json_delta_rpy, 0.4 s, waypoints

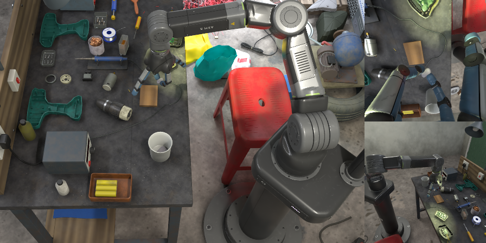R 137 -504 126, 0 0 -100, 17 99 0, 12, tips 0 -12 147, 102 0 139, 0 15 146, -102 0 139. Camera 763 106 1293, -41 -32 -85, -68 73 5

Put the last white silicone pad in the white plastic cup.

{"arm": {"position": {"x": 81.1, "y": 80.5, "z": 1.8}, "rotation": {"roll": 0.3, "pitch": -0.2, "yaw": 0.0}, "grip": 0.00, "thumb": {"thumb_x": 0.0, "thumb_y": 3.4, "thumb_z": -1.7}, "index": {"index_x": 0.5, "index_y": 0.0, "index_z": -0.5}, "middle": {"middle_x": 0.0, "middle_y": -5.3, "middle_z": -2.2}, "ring": {"ring_x": -1.1, "ring_y": 0.0, "ring_z": -1.0}}}
